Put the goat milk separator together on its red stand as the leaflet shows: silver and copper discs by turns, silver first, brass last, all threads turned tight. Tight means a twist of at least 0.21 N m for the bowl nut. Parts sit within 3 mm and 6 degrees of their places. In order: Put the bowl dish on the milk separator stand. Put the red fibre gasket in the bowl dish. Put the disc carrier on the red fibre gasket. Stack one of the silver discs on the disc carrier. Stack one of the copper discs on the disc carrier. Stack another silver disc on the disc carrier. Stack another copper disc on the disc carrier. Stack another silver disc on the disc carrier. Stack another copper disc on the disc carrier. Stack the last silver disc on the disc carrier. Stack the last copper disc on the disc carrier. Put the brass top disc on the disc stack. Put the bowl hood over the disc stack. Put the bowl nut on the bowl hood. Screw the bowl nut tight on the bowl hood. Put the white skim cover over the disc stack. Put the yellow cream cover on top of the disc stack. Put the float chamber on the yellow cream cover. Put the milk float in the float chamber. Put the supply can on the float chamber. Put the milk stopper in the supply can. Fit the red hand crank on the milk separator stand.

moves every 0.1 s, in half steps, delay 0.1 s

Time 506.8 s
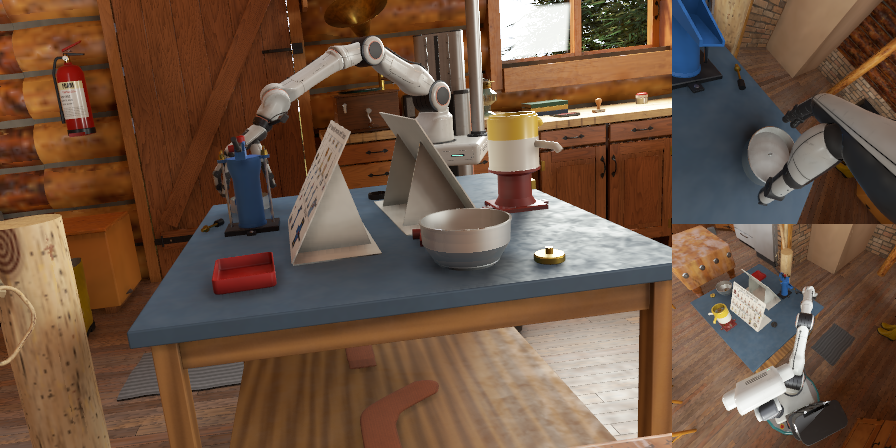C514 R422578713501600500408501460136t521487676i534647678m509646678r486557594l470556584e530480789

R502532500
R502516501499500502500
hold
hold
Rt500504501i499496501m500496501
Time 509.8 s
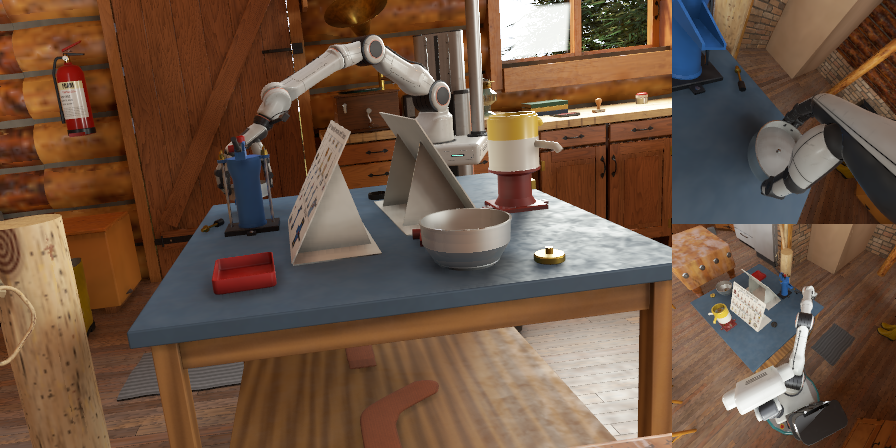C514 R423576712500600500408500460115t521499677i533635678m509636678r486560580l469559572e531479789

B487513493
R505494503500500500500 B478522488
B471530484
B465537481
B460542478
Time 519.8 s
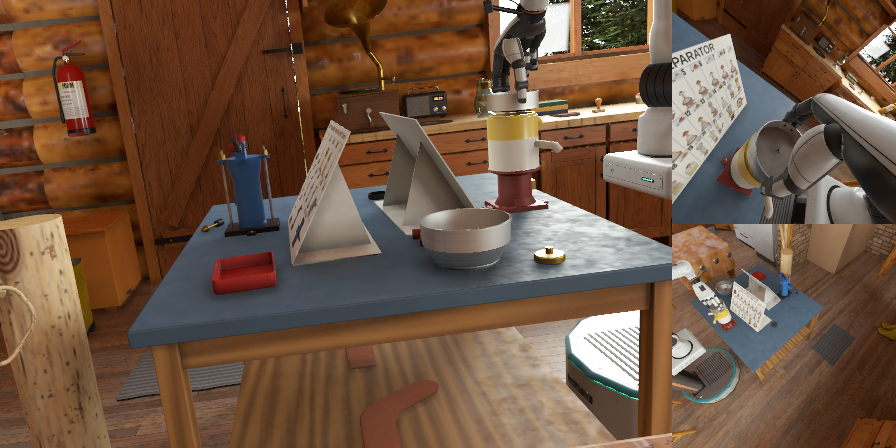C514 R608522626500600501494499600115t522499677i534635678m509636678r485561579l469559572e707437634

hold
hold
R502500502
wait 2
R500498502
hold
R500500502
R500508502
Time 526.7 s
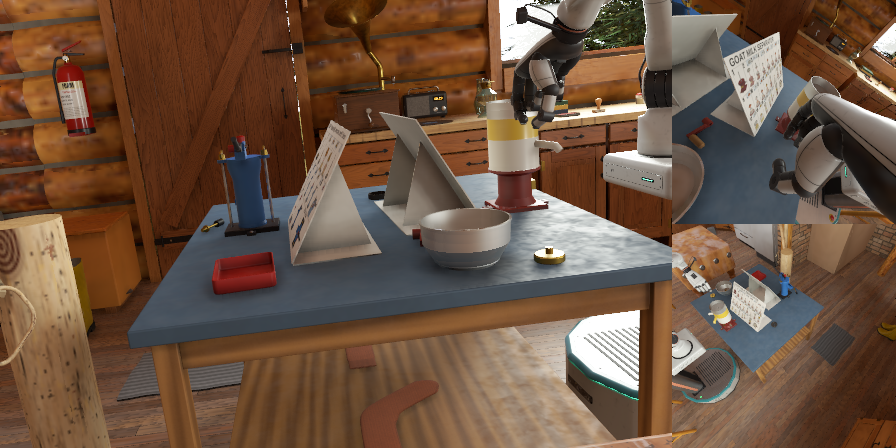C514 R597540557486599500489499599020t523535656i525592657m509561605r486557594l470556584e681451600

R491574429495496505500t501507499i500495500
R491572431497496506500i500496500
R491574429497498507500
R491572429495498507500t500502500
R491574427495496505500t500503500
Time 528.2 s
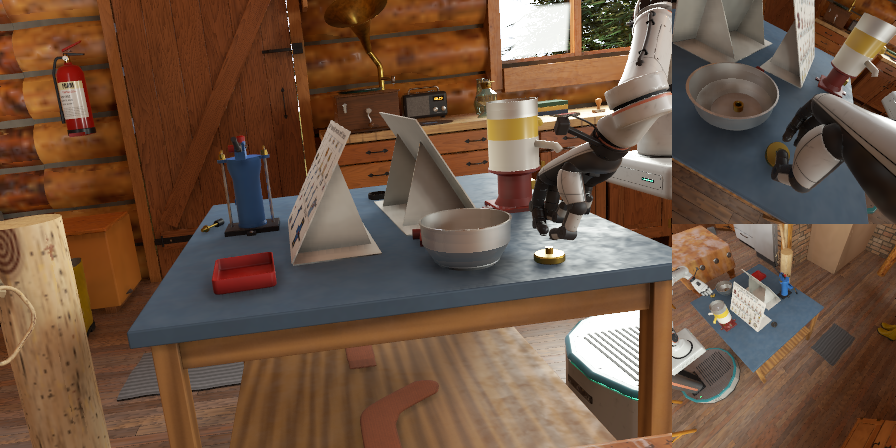C514 R590584515476597496485500599007t524546655i525587657m509562605r486557594l470556584e668489568

hold
hold
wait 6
R504512503
R503526505
R504530503
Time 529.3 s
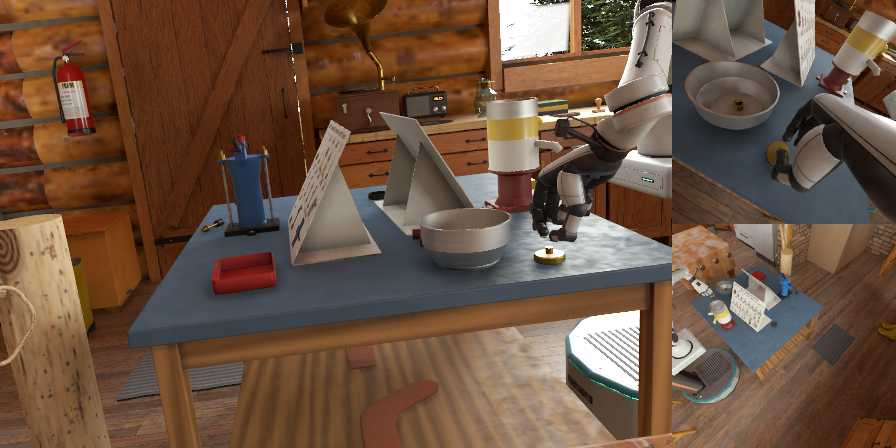C514 R590587515476597496485500599007t524546655i525587657m509562605r486557594l470556584e668490567

R502520502498500500500
R502510502
hold
hold
Rt500503500i500497500
Rt500505500i500495500
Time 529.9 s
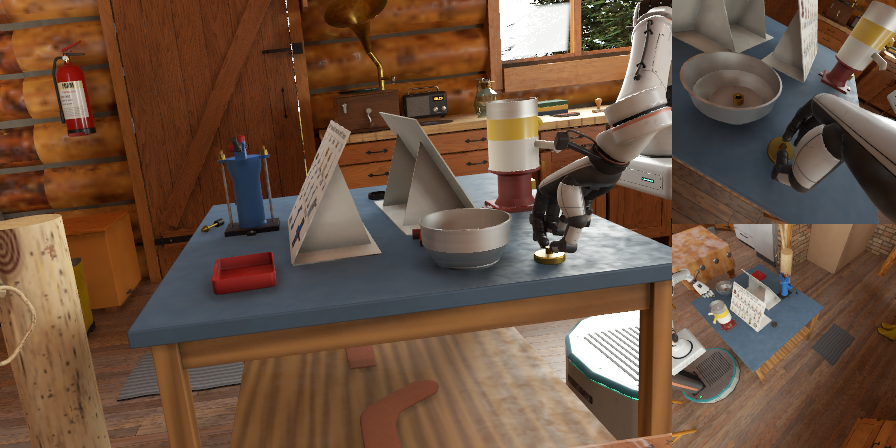C514 R590590515476597495485501599007t524546655i525587657m509562605r486557594l470556584e668491567

hold
Rt500503500i501495500
Rt500503500i501495500
Rt500498500i500499500
Rt500500499i500498498m500500499r500500499
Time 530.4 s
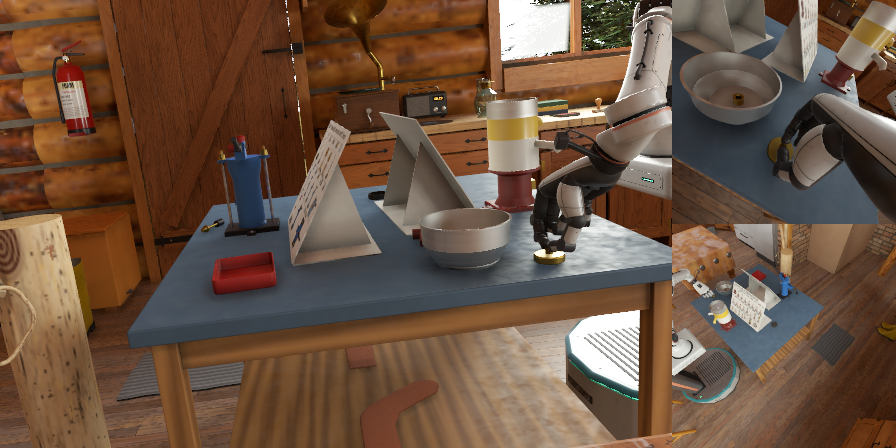C514 R590590515476597495485501599000t524551655i526581657m509562605r486557594l470556584e668491567

Rt500502498i500497497m500500496r500500496l500500497
Rm500500495l500500496
Rt500503499i500497499m500500495r500500496
Rm500500496r500500496l501501497
Rm500500496r500501496l501501497
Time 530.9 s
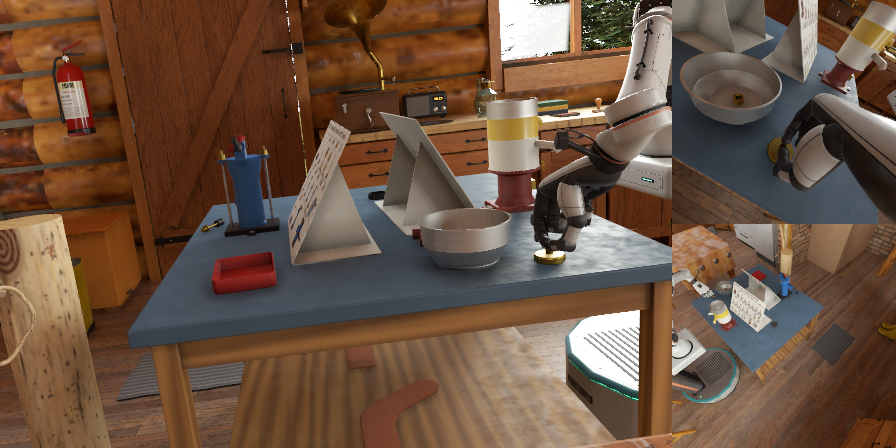C514 R590590515476597495485501599000t524551654i526580656m509562598r486557589l470556580e668491567

Rt501503499
R502496500r500502498
R502482502l500500499
R501462504
R502432513500502500500t500504499i500496499m500501498r499501498l500501499
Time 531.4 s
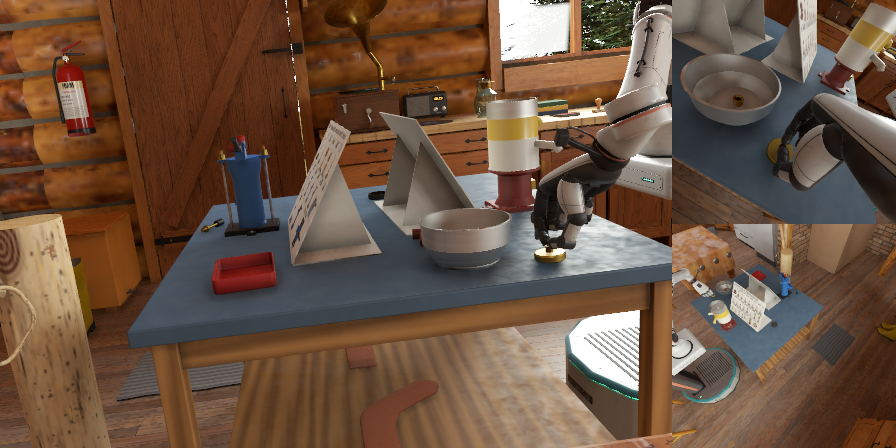C514 R590586515476597495485501599000t525551654i526580656m509562596r486559585l470557577e668489568

R505412525t500505498m500501497r499501497l500501498
R508402542500504500500t500506498i501495498m500501497r499501497l500501497
R510404557500506500500i501494497m500501497r500501497l500501497
R511414571500508500500m500501497r500501497
R514426586502508498500t501506497
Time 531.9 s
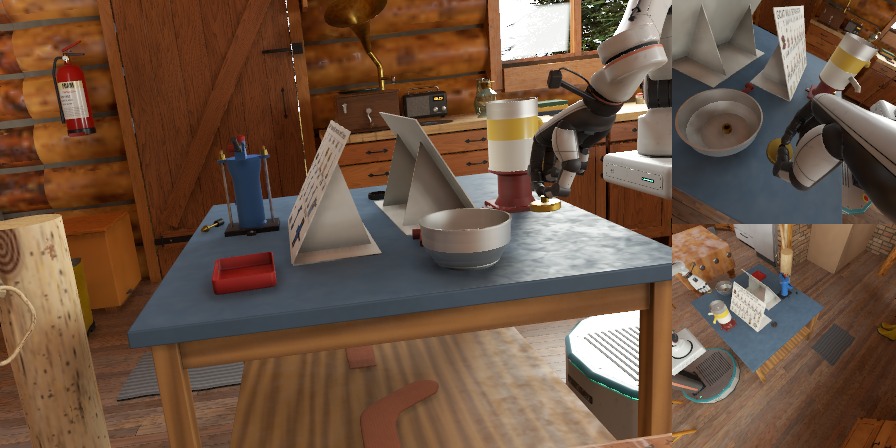C514 R592562527475597495489502599000t524552655i526580657m509564591r486560581l469559573e673470579

R515432592502510498500m500500498
R515434592502510500500
R517434593502510498500
R517434595502510498500
R515436594502510498500
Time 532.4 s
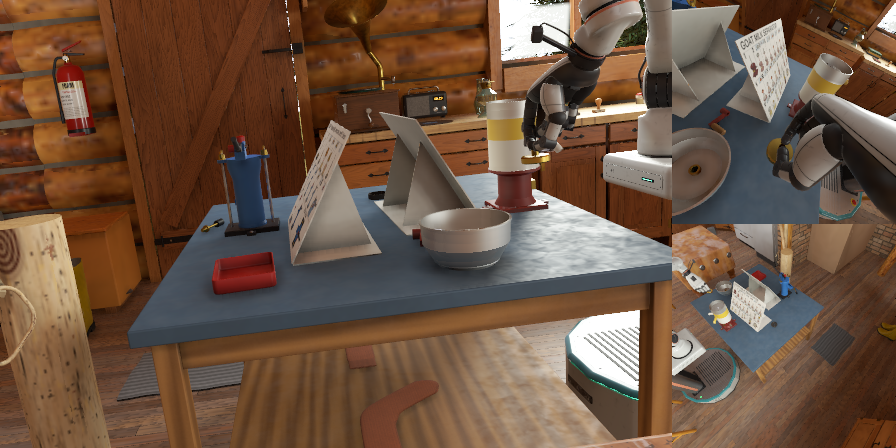C514 R596544551476597496496503600000t525552655i526580657m509564589r486561580l469559573e681452598

R517434595504510499500
R517434595504510499500
R515436594502510500500
R515436594502510500500
R515436594502510498500
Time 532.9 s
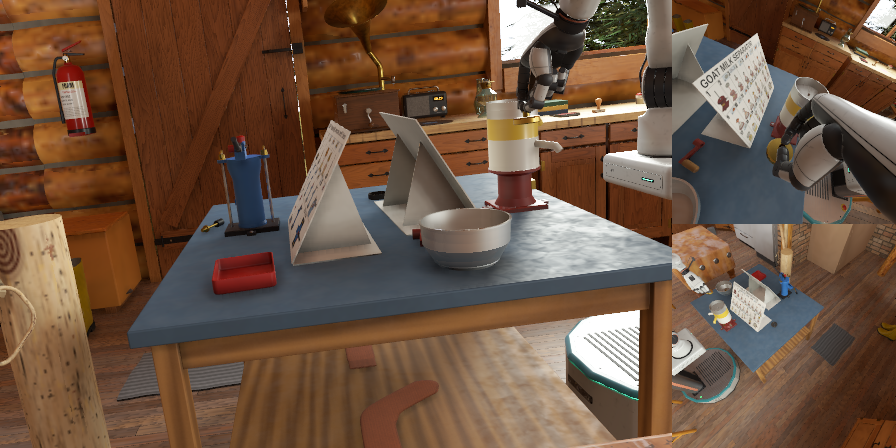C514 R600529574475597498503503600000t525552655i526580657m509564589r486561580l469559573e689444612

R515436594504512499500
R515440594504512499500
R516452599502510498500
R517466605502510500500
R516484609502512500500
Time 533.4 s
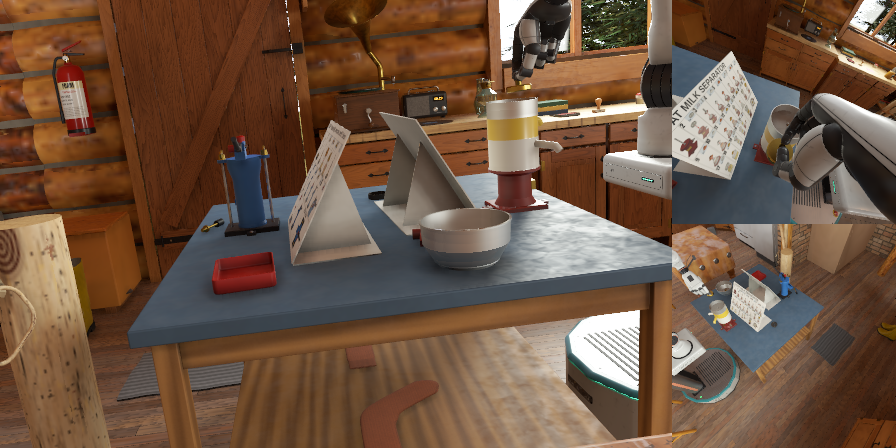C514 R604514600476597500511503599000t525552655i526580657m509564589r486561580l469559573e701438628

R516502611504512499500
R515522603504510499500
R514536588502510500500
R510542553
R505540517
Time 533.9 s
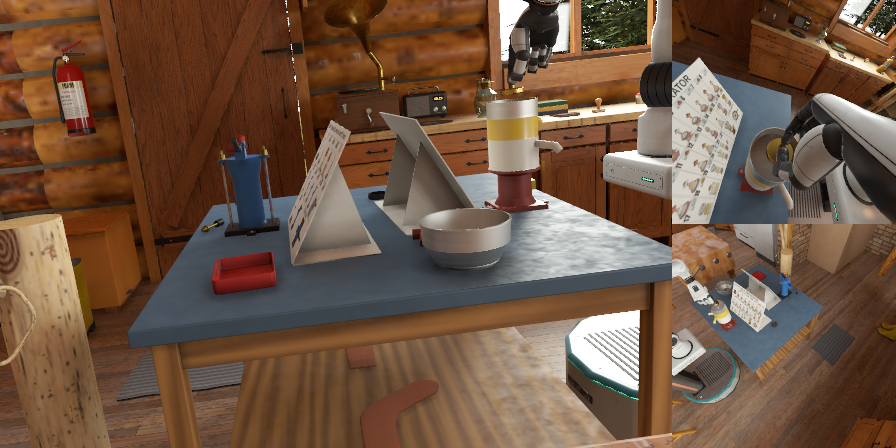C514 R608518626476597502520503598000t525552655i526580657m509564589r486561580l469559573e713437637

R500526502
R500514500
R502506502
Rt500505498i501496499r500501499l500500499
Rt500503498i501498499m500500502r500500501l501500500
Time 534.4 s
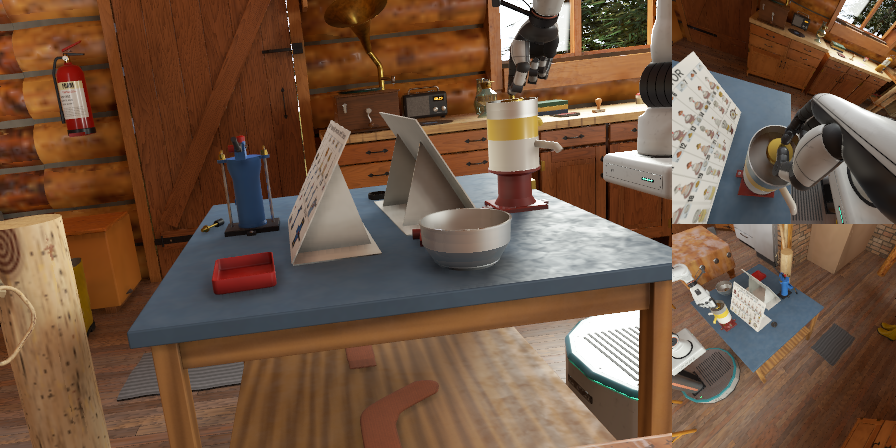C514 R609524627476597503520502598000t525552655i526580657m509564589r486561580l469559573e712437636

R500500500m500499503r500499502l501499502
Rm500499504r500499503l501499503
Rt500503499i500497499m500499503
hold
hold
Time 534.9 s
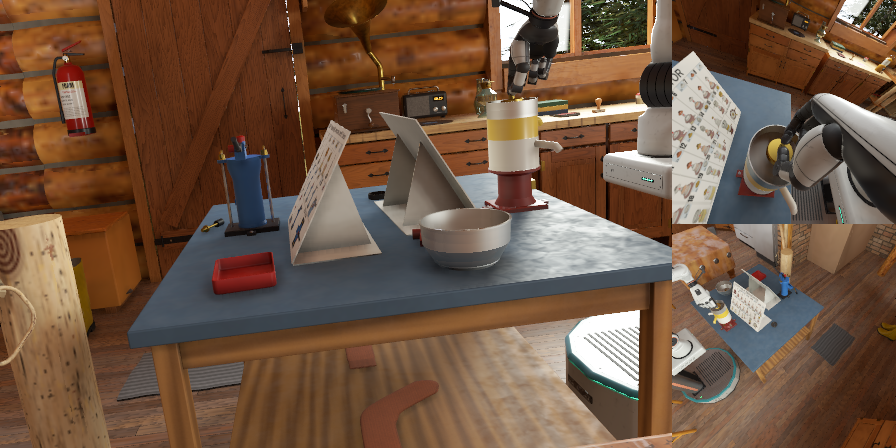C514 R608524627476597503520502598000t524552654i526580657m509562594r486560583l469558575e712437636

hold
Rm500500501r500499501l501499501
R502500502
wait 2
R500500500
hold
R500500500502500500500
R500500500508500501500
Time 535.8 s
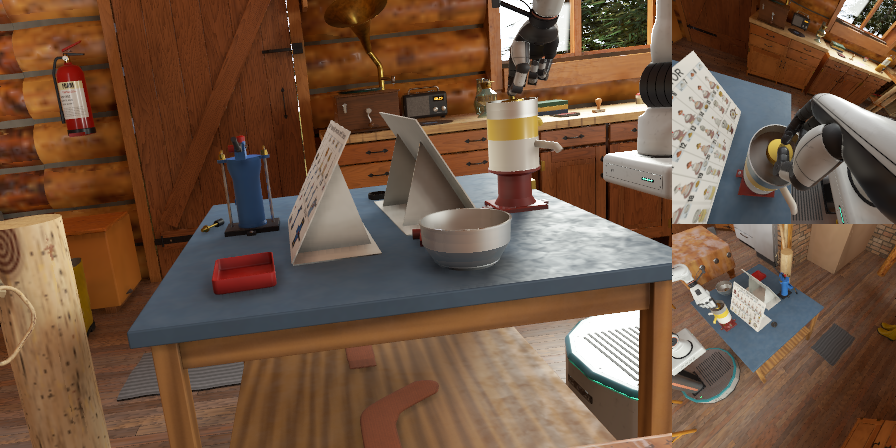C514 R608524627476597504520501598000t524552654i526580657m509562594r486559584l470557576e712437636

R500502498514500503500
R499504496517500505500
R499508496517500505500
R500514498512500502500
R500518500
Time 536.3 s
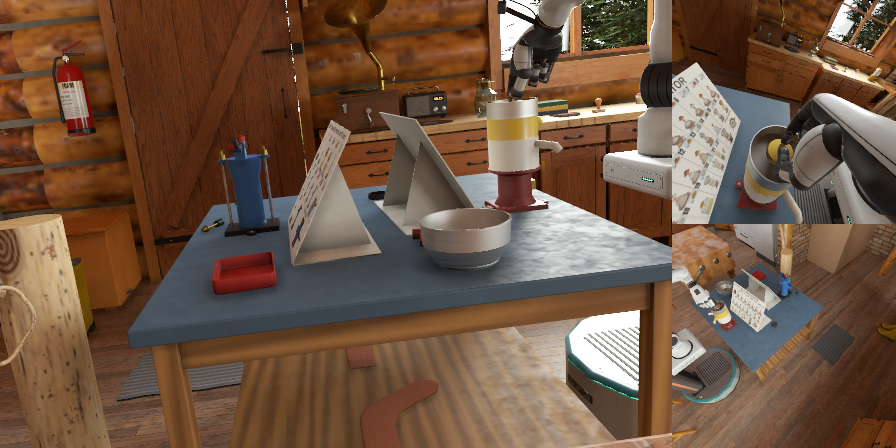C514 R608526626473595517520489597000t524552654i526580657m509562594r486559584l470557576e707438633

R500514502
R502506502
hold
hold
hold
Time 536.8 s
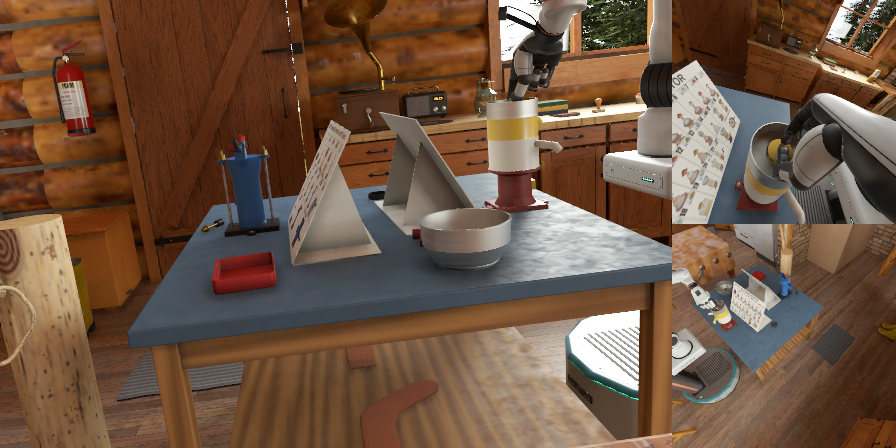C514 R608528626473595517520489597000t524552654i526580657m509562594r486559584l470557576e707438633

Rt500501500i500498499
Rt501500500i500499500
Rt500499500i500501500
Rt500498500i500502500
Rt500497500i500504500
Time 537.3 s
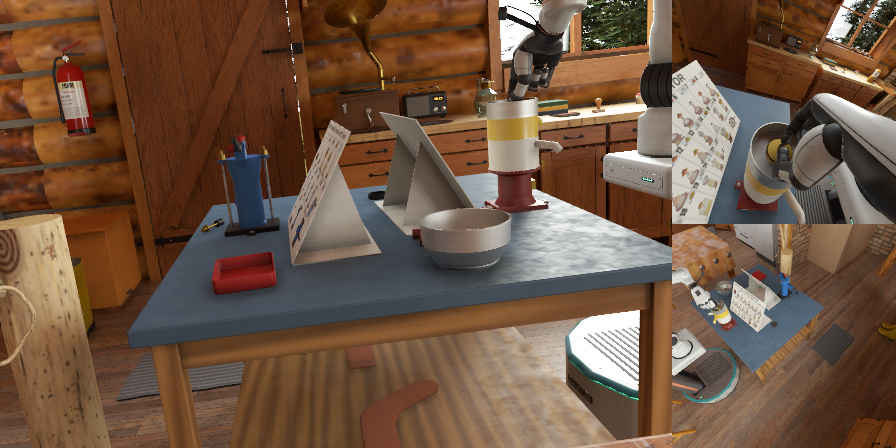C514 R608528626473595517520489597000t524551655i526581657m509562595r486559584l470557576e707438633

Rt500497500i499505500m500499504r500498504l500499502
Ri499503499m500499508r500497505
Rr500498504l500500502
Rr500500503l501500502
Rr500501502l501500502
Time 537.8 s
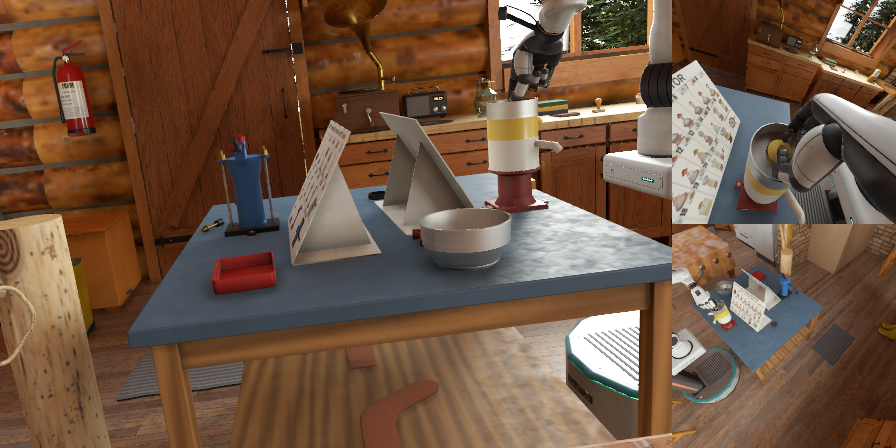C514 R608528626473595517520489597004t524548654i525585657m509561602r486556590l470556580e707438633

Rl500500502
Rl500500502
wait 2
R502476502
R502450502
R502428500m499501501r500500501l501500501
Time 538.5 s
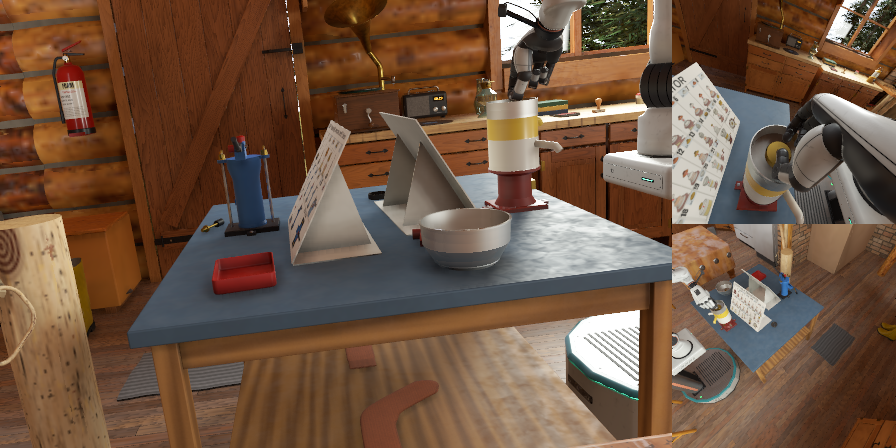C514 R608523626473595517520489597004t524548655i525585657m509561602r486557591l469556582e709437634

R500422500m499501502r500500502l501500502
R500430502m500500502
R500446502m500500502r500500502l500499502
R500470502
R500490502
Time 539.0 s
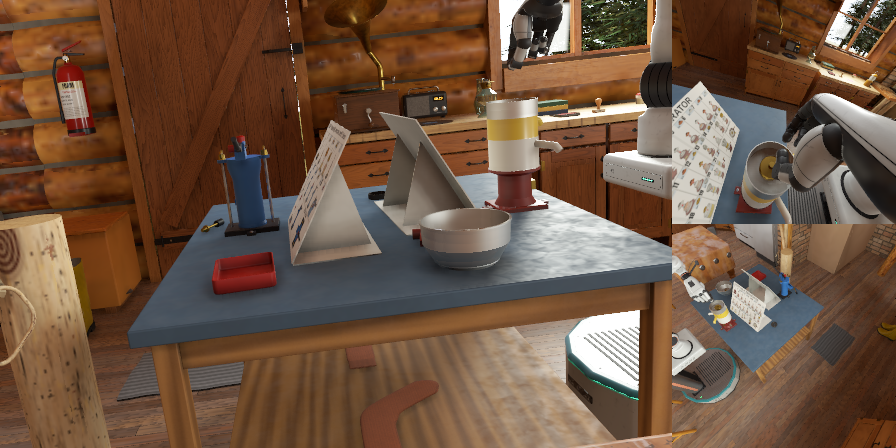C514 R608507626473595516520489597004t524548655i525586657m509561604r486557594l470555584e711437636

hold
hold
hold
Rt500492508i499513505m500501506r500500501
Rt499466520i496541508m498520534r498504520l500499507
Rt497429513i497574499m496566553r495535555l498511542
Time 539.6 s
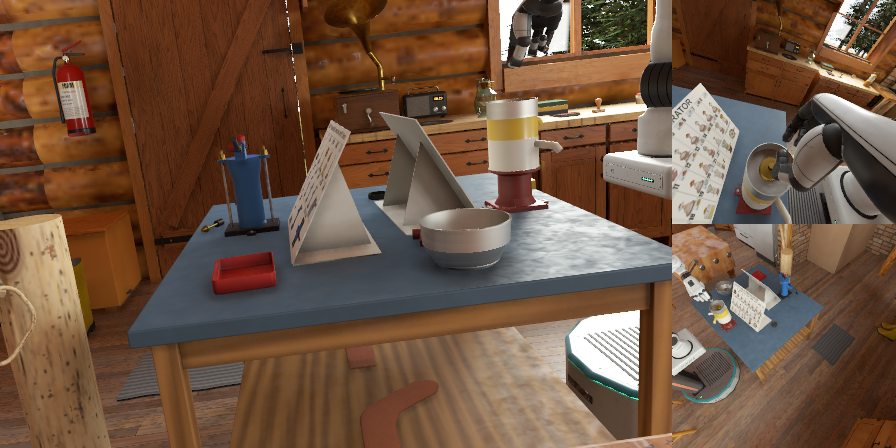C514 R608507626473595517520489597008t524546657i525589658m509562607r486557594l470555585e711437636

Rt497415486i502571488m496608535r494593557l492560563
Rt496442478i504548484m499591507r497612524l483612528
Rt498473481i504523489r502578494l485603487
Rt501491492i505510495m501519491l497553473
Rt502497496r501515492l503515485
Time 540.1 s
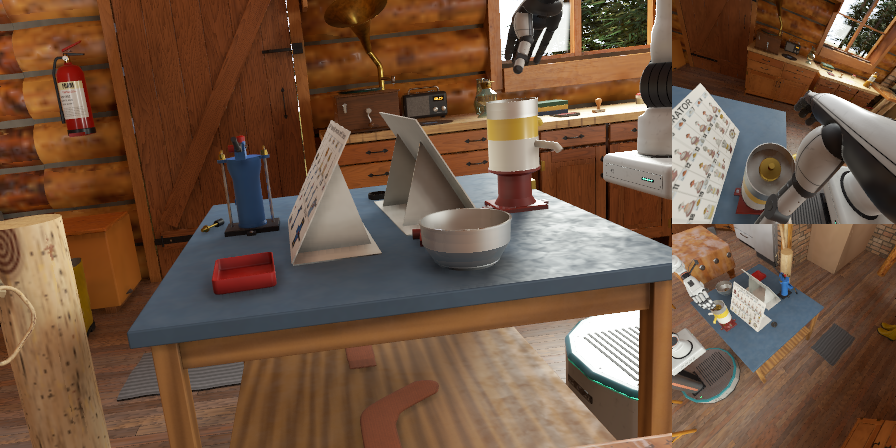C514 R608507626473595517520489597136t520449652i526683649m505677652r482674650l453670628e711437636

Rl502507490
R498500498t500502500i501497503m500498503r499502501l502499502
R488504477500492500500t500505503i500494506m500496505r500496505
R476512455498484498500t500505503m500496505r500495506
R464518434497478493500t500506504i500495505m500495505r500496504
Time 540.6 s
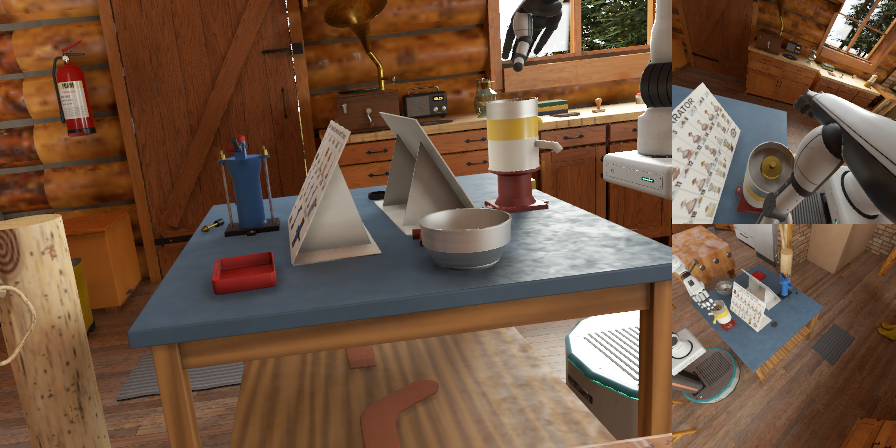C514 R606508623473595516516489598136t521451652i530680652m505681653r482681648l458673623e709437634

R456520420497474493500t500501501i500499501m500499501
R453522414495472493500t500504503i500498502m500499501
R453522414495470493500t500501500i500499500
R453522414495470493500t500503502i500498501m500498501
R454522412495470493500t500501500i500500501m500499501
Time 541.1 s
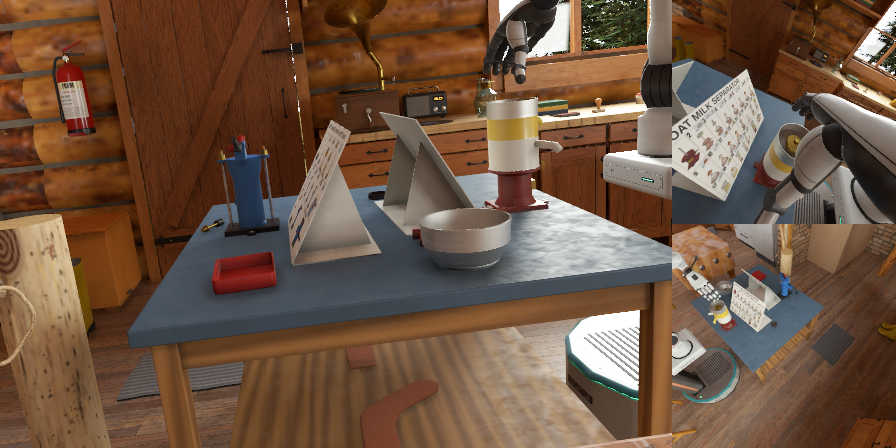C514 R594514600478597508491490599136t522455654i530676655m505678656r482678651l458673624e696440624

R453522414495470493500i500501500
R453524416495470495500t500499500
R453526414495470495500
R453526416497472493500
R453528414499472494500
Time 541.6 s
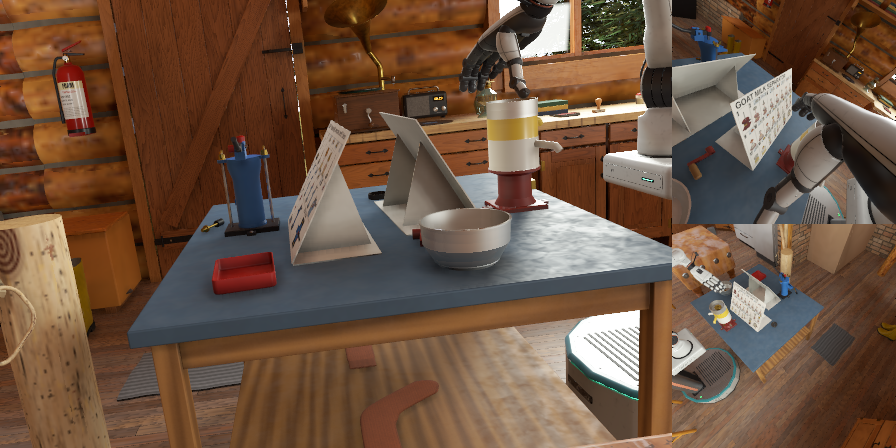C514 R581522576485599501464494593136t521456655i530677655m505678656r482678651l458673624e684446611

R453530414499470494500
R453530414497470495500
R454532418497472495500
R459546425499476496500
R462562432499478496500
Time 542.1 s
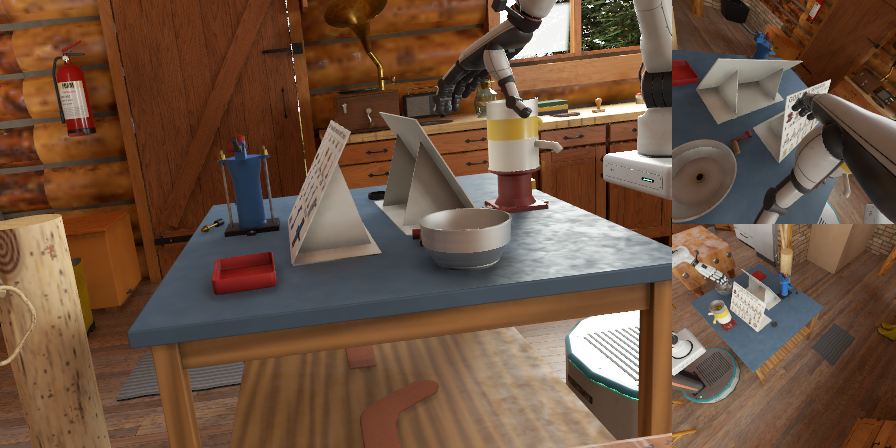C514 R569530554492600499443496582136t521455655i530677655m505678656r482678651l458673624e673454600

R467572439498480498500
R470578443498480498500
R471580448498482498500
R471580450498482498500
R471580448498484498500
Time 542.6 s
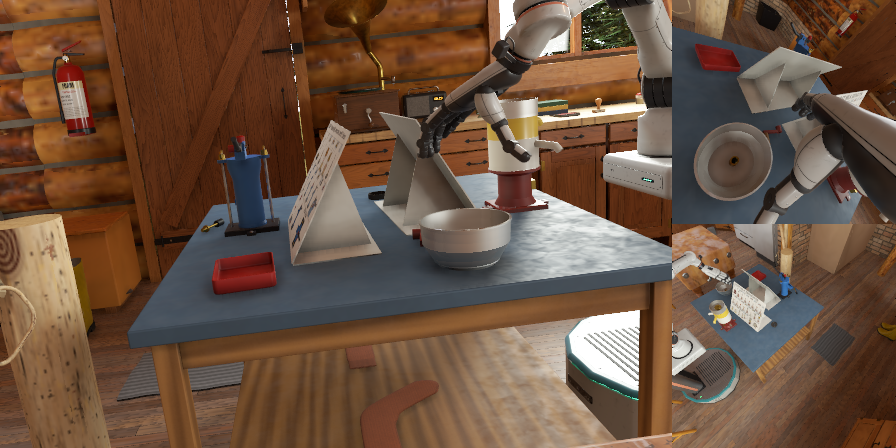C514 R560552536499600500427499569136t521455655i530677655m505678656r482678651l458673624e661472587

R475576450498484500500
R480558464498486500500
R488534479500492500500
R492516488498496502500
R497508493498498502500
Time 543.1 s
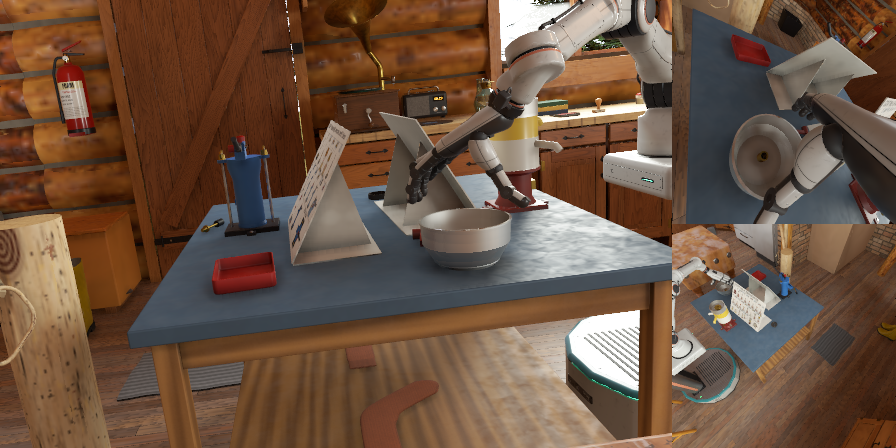C514 R554568526501600501420500560136t521455655i530677655m505678656r482678651l458673624e656484581

hold
R500498500
hold
hold
R502498502
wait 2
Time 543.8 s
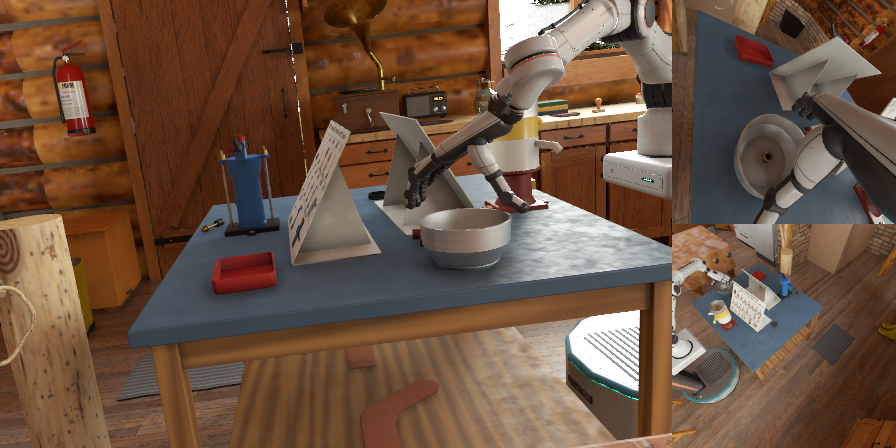C514 R554570525501600500420501560136t521455655i530677655m505678656r482678651l458673624e656485581

hold
hold
hold
R502496502
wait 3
R504510503
R504522503500500502500
R504526503
R504518503
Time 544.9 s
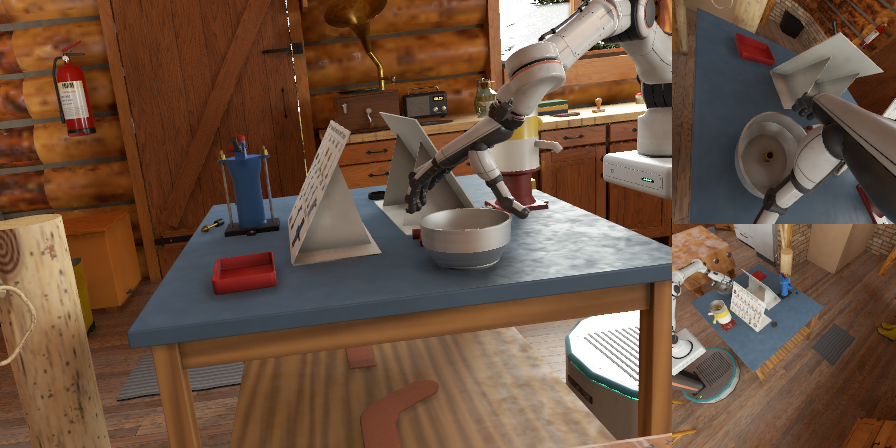C514 R554573525500600500420500560136t521455655i530677655m505678656r482678651l458673624e656485580

R502508502
hold
hold
Rt500502503i500497503m500497503r500497503
Rt500506507i500495505m500495505r500495505l501498502
Ri500495505m500495505r500495505
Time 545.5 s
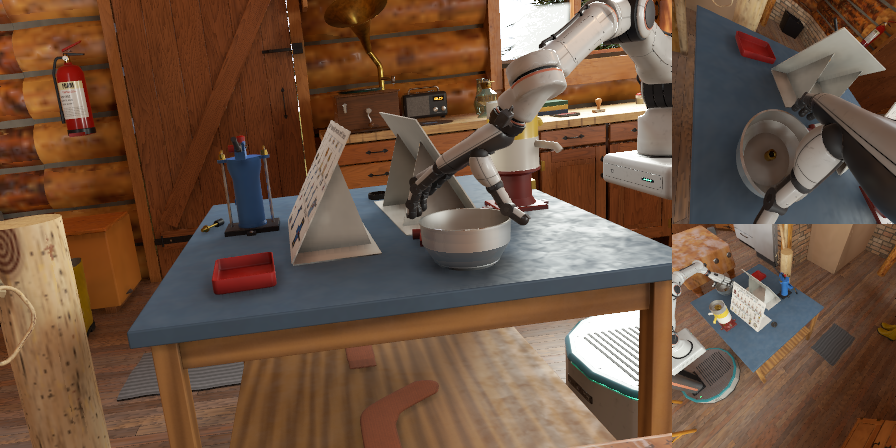C514 R554575525500600500420500560136t521456656i530676656m505677657r482677652l458673624e656486580

Ri500494505m500495505r500494505
Rt500501501i500494505m500495505r500494505l500499502
Rt500501500i500494504m500494504r500494504
Rt500502500i500495504m500494504r500495504l501498503
Ri500495504m500494504r500495504l501496504
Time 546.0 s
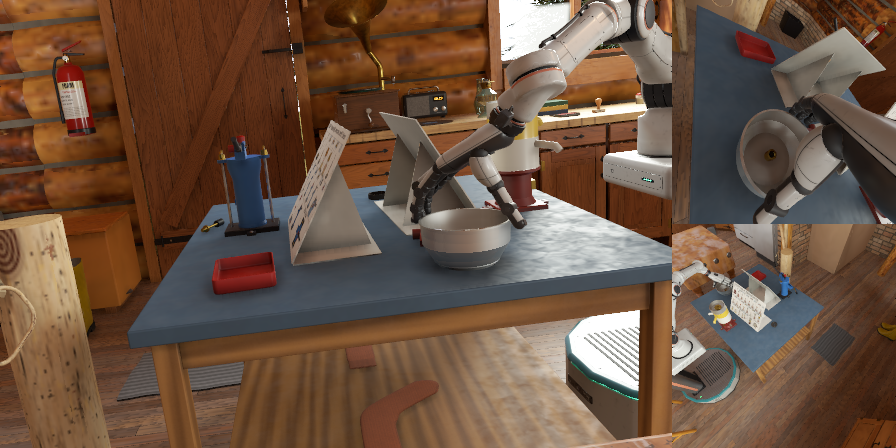C514 R554575525500600500420500560136t522462662i529666665m505667666r482667661l458671627e656486580

Ri500496504m500495504r500496504l501495505
Ri500495504m500495504r500495504l501493506
Ri500499500m500495503r500494504l500494505
Rm500495503r500493504l500494505
Rt500499500m500495503r500494503l499494504
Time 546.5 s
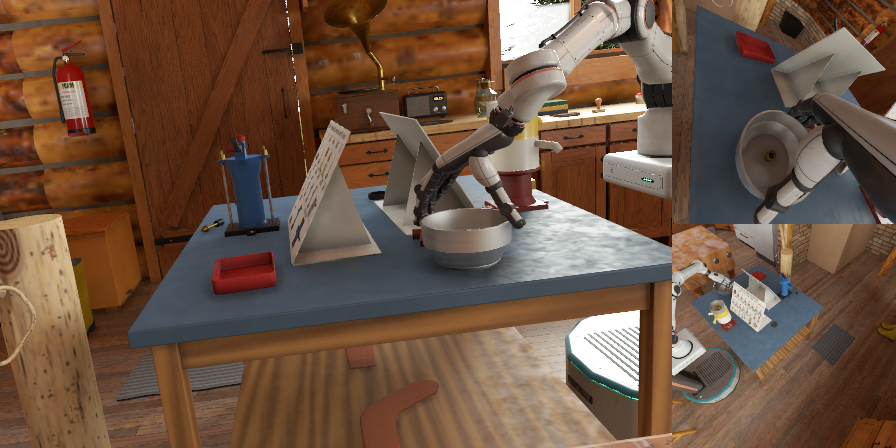C514 R554575525500600500420500560136t521464663i529661669m505658673r483658668l461657639e656486580

Rt500495497i500498501m500500499r500497501l499495503
Rt500500499i500495503m500500499
Rt500507503i500492503m500498499
Rt500513507i500491503m500496501
Rm500496501r500500501
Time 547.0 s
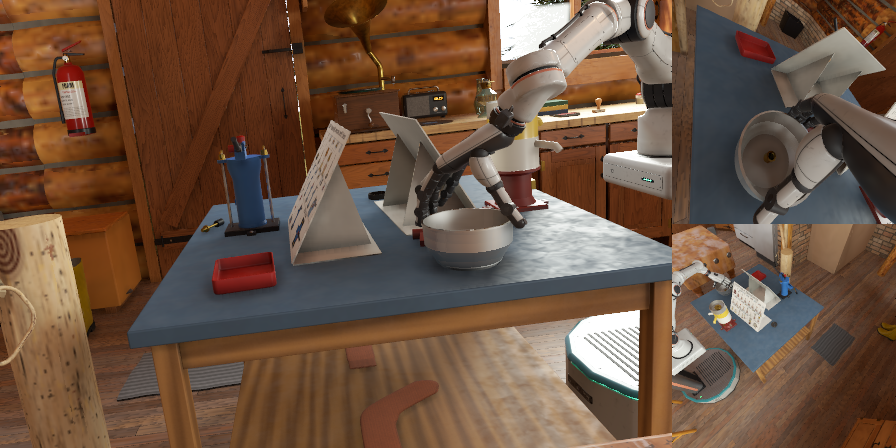C514 R554575525500600500420500560136t522465664i530657671m505656673r483654670l461647646e656486580

Rt500512504i500490505m500493503r500496503l499500500
Rt500511504i500488506m500492504r500495503
Ri500486506m500491504r500495501l499500500
Rt498509502i499484505
hold
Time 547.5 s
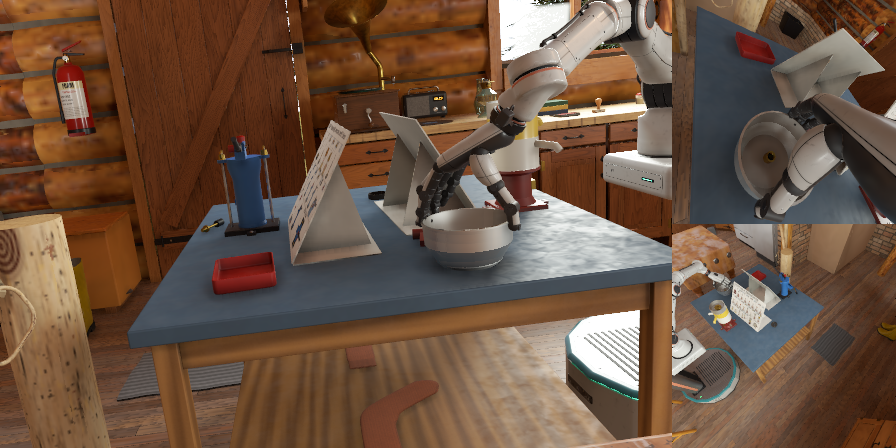C514 R554574525499600500420499560136t523472668i530657673m505654676r483649672l461643648e656486580

R502500502r500496501
R502484502
R503466505
R511440518498504500500
R520424536498508500500
R527418552500512500500
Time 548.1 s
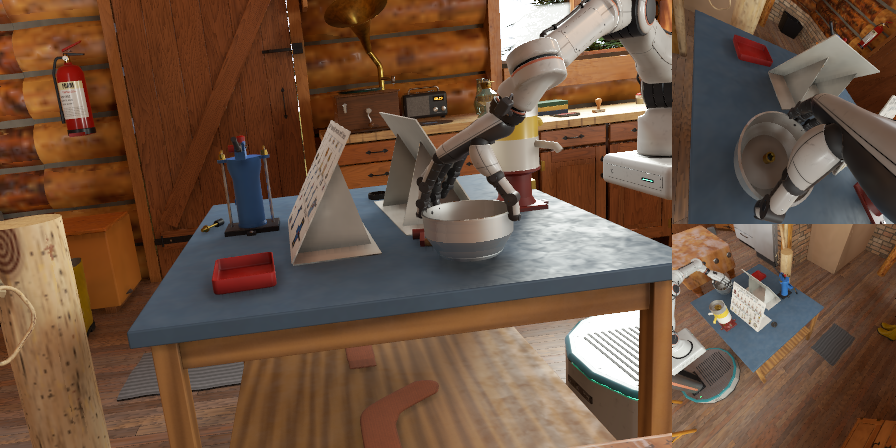C514 R555566527500600499421500561136t523471667i530656673m505654676r482647673l461643648e658478584

R532418565500516500500t496510503m501492501r500498501
R536422570500516498500
R537420572500516498500
R537422572502518498500
R536424570502518498500
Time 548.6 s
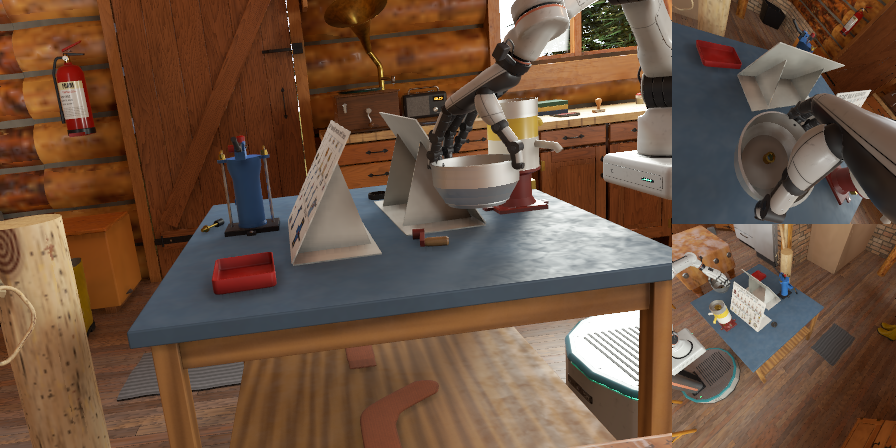C514 R564545545499600498430500572136t522471667i530656673m506654676r482648673l461643648e668460596

R538424570502518498500
R539424575502516498500
R538428576502518498500
R538430576502518498500
R539434575502518498500
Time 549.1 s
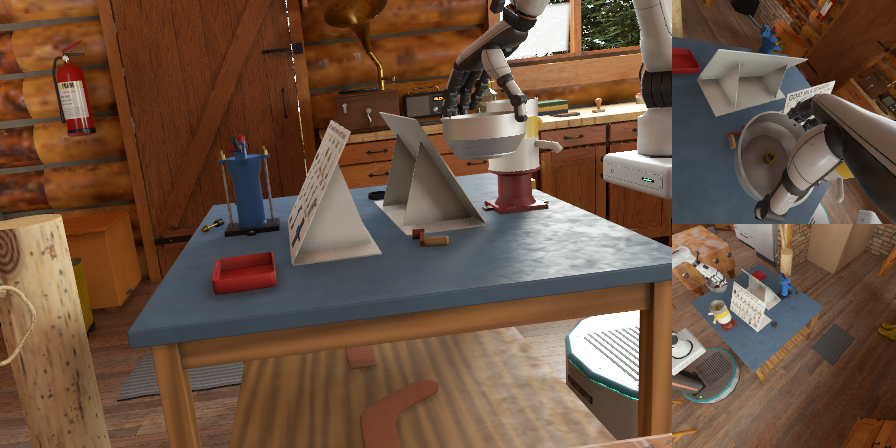C514 R574526564498600499443500582136t522471667i530656673m506654676r482648673l461643648e679449608

R542434579502520498500t498509502r501497501
R542434579502520498500
R540434579503518496500
R538434578503518496500
R540434581502520498500
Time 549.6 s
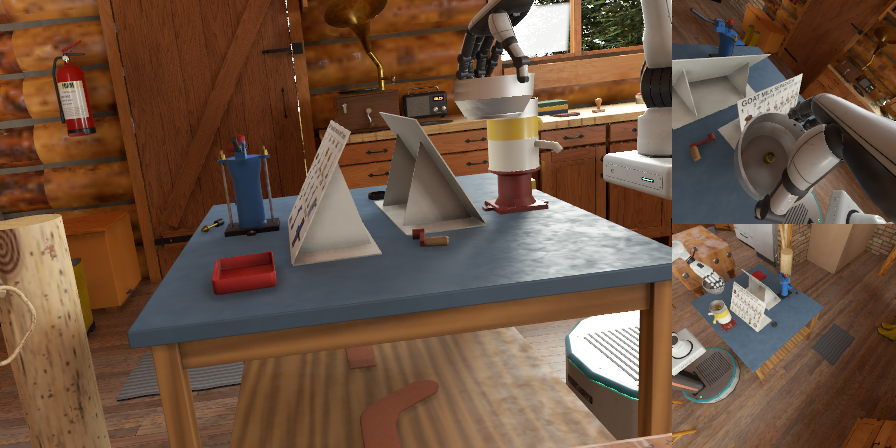C514 R584510582498600499457500590136t522471667i530656673m506654676r483648673l460643648e687443617

R542440581502520498500
R543448584502520498500
R546464590502522498500
R547484594502522498500
R549498597502524498500
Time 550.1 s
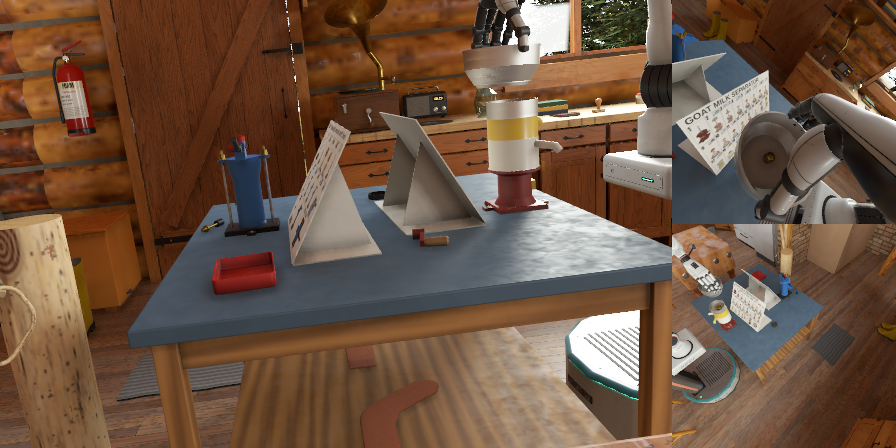C514 R597495607498600499477500597136t522471667i530656673m506654676r483648673l460643648e702438630

R547504594502524498500
R537510572502518498500
R527514552503514496500
R515510529505508497500t497508502i499485505m500493501
R505504515
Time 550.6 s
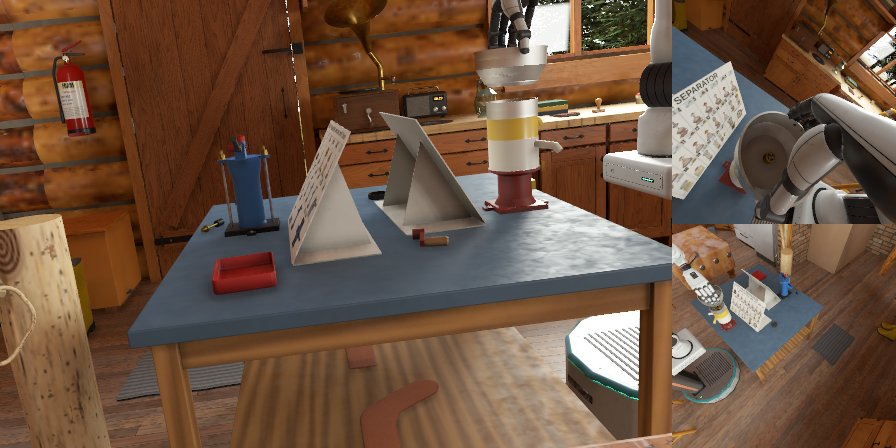C514 R607498626498600500493500600136t522471667i530656673m506654676r483648673l460644648e711437635

R503500507
hold
R502498502
hold
hold
hold
